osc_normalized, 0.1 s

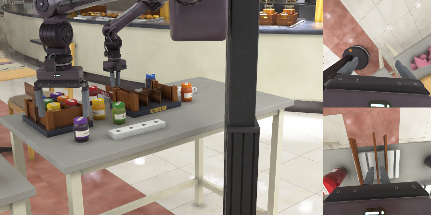R 459 -599 68, 0 0 -100, -74 -67 -1, 18. L 400 422 245, 0 0 -100, 100 -2 0, 110. Base. Camera 45 1484 586, 8 -95 -29, -100 -8 -2

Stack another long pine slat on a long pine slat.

[0.002, -0.001, -0.044, 0.000, 0.000, 0.000, 0.68, 0.000, 0.000, 0.000, 0.000, 0.000, 0.000, -1.00, 0.000, 0.000, 0.000]
